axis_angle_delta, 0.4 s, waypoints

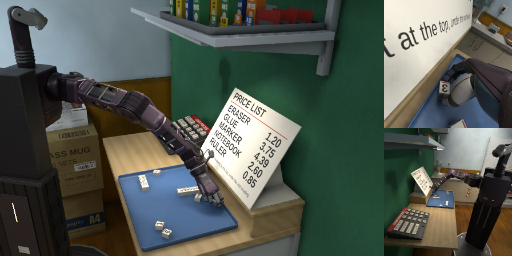R -19 -732 23, 18 -24 -95, -81 -59 0, 30, tips 12 18 104, 20 60 105, 5 61 105, -8 33 56, -17 33 50. Base. Camera -1037 -836 758, 90 17 -40, 19 -98 1

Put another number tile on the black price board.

position: 0.0 0.0 -0.2; gripper: 2.4; thumb: 0.0 -0.1 0.0; index: 0.0 -0.7 0.0; middle: 0.0 0.0 0.0; ring: 0.0 0.0 -0.1; little: 0.0 0.0 0.0
